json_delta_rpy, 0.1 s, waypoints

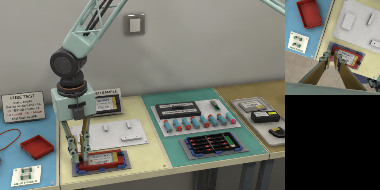R 324 -823 48, 0 0 -100, -83 56 0, 13. Base. Camera 994 -158 768, -75 -47 -48, -53 85 -1

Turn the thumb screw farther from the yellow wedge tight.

{"arm": {"position": {"x": 0.1, "y": -0.2, "z": -0.2}, "rotation": {"roll": 0.0, "pitch": 0.0, "yaw": -20.5}, "grip": 0.05}, "base": {"forward": -0.1, "left": 0.1, "turn_left": 0.0}}
